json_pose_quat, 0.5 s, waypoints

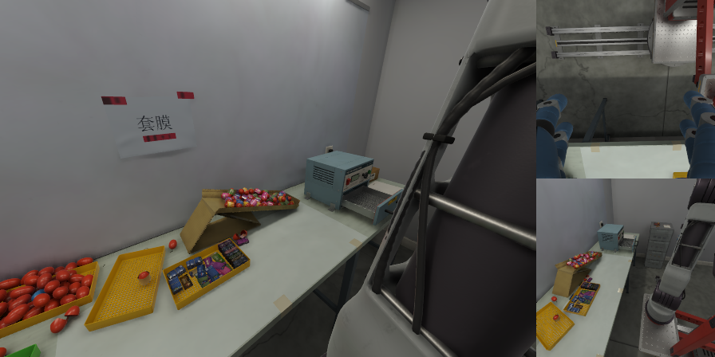R 179 -421 361, 0 0 -100, 0 100 0, 126, tips 18 -74 147, 18 74 147, -18 74 147, -18 -74 147. Base. Camera 309 133 592, 72 -57 -38, -62 -78 0
{"arm": {"position": [0.179, -0.421, 0.361], "rotation": [0.000, 0.000, -1.000, 0.000], "gripper": 0.126, "thumb": [0.018, -0.074, 0.147], "index": [0.018, 0.074, 0.147], "middle": [-0.018, 0.074, 0.147], "ring": [-0.018, -0.074, 0.147]}, "base": [0.000, 0.000, 0.000]}

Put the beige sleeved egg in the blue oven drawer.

{"arm": {"position": [0.207, -0.411, 0.357], "rotation": [0.000, 0.063, -0.998, 0.000], "gripper": 0.113, "thumb": [0.018, -0.063, 0.147], "index": [0.018, 0.064, 0.147], "middle": [-0.018, 0.064, 0.147], "ring": [-0.018, -0.064, 0.147]}}
